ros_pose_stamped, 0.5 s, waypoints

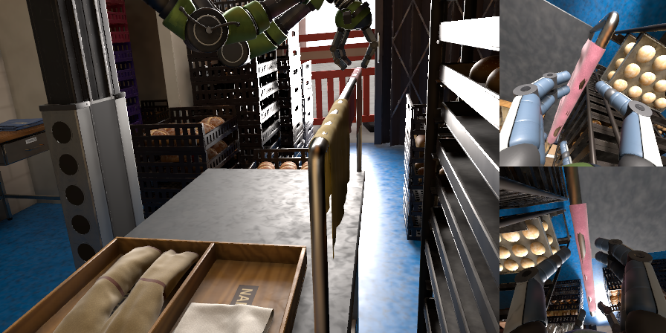R 655 110 389, 1 0 -100, -100 4 -1, 36, tips 0 -27 145, 12 26 147, -12 26 147. L 655 284 388, 0 0 -100, 94 33 0, 37, tips 0 28 145, 12 -26 147, -12 -27 146. Base. Camera 716 -1063 470, -29 91 -29, 96 28 -8
right_pose: {position: {x: 0.6554, y: 0.1098, z: 0.3893}, orientation: {x: -0.692, y: 0.722, z: -0.003, w: 0.002}}
right_gripper: {position: 0.0357}
right_thumb: {thumb_x: 0.0000, thumb_y: -0.0268, thumb_z: 0.1454}
right_index: {index_x: 0.0115, index_y: 0.0259, index_z: 0.1467}
right_middle: {middle_x: -0.0115, middle_y: 0.0260, middle_z: 0.1467}
left_pose: {position: {x: 0.6545, y: 0.2844, z: 0.3876}, orientation: {x: 0.580, y: 0.815, z: -0.002, w: 0.001}}
left_gripper: {position: 0.0370}
left_thumb: {thumb_x: 0.0000, thumb_y: 0.0278, thumb_z: 0.1450}
left_index: {index_x: 0.0115, index_y: -0.0261, index_z: 0.1468}
left_middle: {middle_x: -0.0115, middle_y: -0.0265, middle_z: 0.1464}
base: {forward: 0.0000, left: 0.0000, turn_left: 0.000}

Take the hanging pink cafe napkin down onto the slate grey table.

right_pose: {position: {x: 0.6563, y: 0.1089, z: 0.3564}, orientation: {x: -0.693, y: 0.721, z: -0.004, w: 0.000}}
right_gripper: {position: 0.0353}
right_thumb: {thumb_x: 0.0000, thumb_y: -0.0272, thumb_z: 0.1453}
right_index: {index_x: 0.0115, index_y: 0.0259, index_z: 0.1465}
right_middle: {middle_x: -0.0115, middle_y: 0.0260, middle_z: 0.1470}
left_pose: {position: {x: 0.6552, y: 0.2847, z: 0.3554}, orientation: {x: 0.579, y: 0.815, z: -0.003, w: 0.001}}
left_gripper: {position: 0.0372}
left_thumb: {thumb_x: 0.0000, thumb_y: 0.0280, thumb_z: 0.1451}
left_index: {index_x: 0.0115, index_y: -0.0253, index_z: 0.1461}
left_middle: {middle_x: -0.0115, middle_y: -0.0262, middle_z: 0.1465}
base: {forward: -0.0001, left: 0.0000, turn_left: 0.000}
